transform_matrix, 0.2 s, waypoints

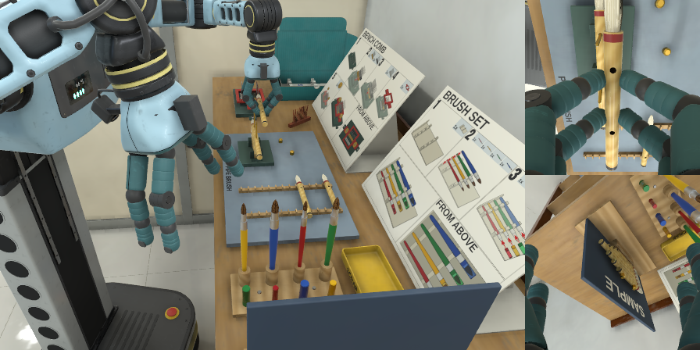R 410 -305 305, 26 0 -97, 33 94 9, 112, tips 19 -66 131, 19 66 131, -19 66 131, -19 -66 131. L 408 256 161, 0 0 -100, 97 25 0, 7, tips 19 12 129, 19 -12 130, -19 -12 130, -19 12 130. Base. Camera 532 -643 583, -11 81 -57, 99 14 2
right matrix: -0.908 0.328 0.261 0.410 0.340 0.941 0.000 -0.305 -0.246 0.089 -0.965 0.305; gripper: 0.112; thumb: 0.019 -0.066 0.131; index: 0.019 0.066 0.131; middle: -0.019 0.066 0.131; ring: -0.019 -0.066 0.131
left matrix: -0.246 0.969 0.003 0.408 0.969 0.246 0.002 0.256 0.001 0.004 -1.000 0.161; gripper: 0.007; thumb: 0.019 0.012 0.129; index: 0.019 -0.012 0.130; middle: -0.019 -0.012 0.130; ring: -0.019 0.012 0.130
base: 0.000 0.000 0.000

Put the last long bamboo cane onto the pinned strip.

left matrix: -0.246 0.969 0.000 0.408 0.969 0.246 0.004 0.256 0.004 0.001 -1.000 0.157; gripper: 0.000; thumb: 0.019 -0.001 0.123; index: 0.019 0.011 0.118; middle: -0.019 0.011 0.118; ring: -0.019 -0.010 0.118
